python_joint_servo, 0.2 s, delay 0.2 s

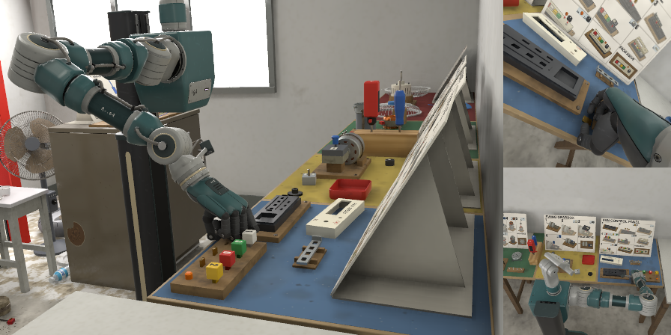R joints 56 100 -86 105 74 -23 20, 414 -486 -4, 1 1 -100, 100 -6 1, 11, tips 18 29 106, 18 65 108, 6 43 74, -10 40 66, -21 39 60. Torso joints 631. Camera 824 -1332 383, -38 89 -24, 92 38 -6
arm.servo_j([0.980, 1.738, -1.506, 1.831, 1.292, -0.408, 0.352])
arm.gripper.move(0.011)
arm.move_thumb(0.018, 0.029, 0.106)
arm.move_index(0.018, 0.065, 0.108)
arm.move_middle(0.006, 0.043, 0.074)
arm.move_ring(-0.010, 0.040, 0.066)
arm.move_little(-0.021, 0.039, 0.060)
torso.move(0.631)

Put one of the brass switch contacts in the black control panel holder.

arm.servo_j([0.980, 1.739, -1.503, 1.833, 1.297, -0.415, 0.350])
arm.gripper.move(0.007)
arm.move_thumb(0.017, 0.032, 0.106)
arm.move_index(0.018, 0.062, 0.108)
arm.move_middle(0.006, 0.044, 0.075)
